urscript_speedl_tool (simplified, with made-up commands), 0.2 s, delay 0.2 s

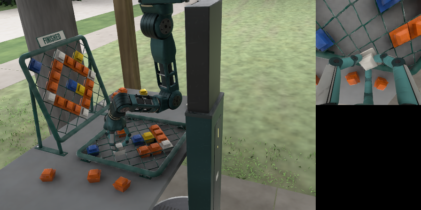R -229 714 1097, 0 100 0, 76 0 -65, 35, tips 0 -26 151, 20 12 150, -24 14 151. Base. Camera 803, -3 43 90, 100 7 0

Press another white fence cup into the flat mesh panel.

speedl(in_tool([0.008, -0.002, 0.101, 0.00, 0.00, -0.04]), a=5)
rq_move(221)
set_thumb([-0.005, 0.002, -0.002])
set_index([0.005, 0.005, 0.005])
set_middle([0.000, 0.000, 0.000])
set_base([0.000, 0.000, 0.00])
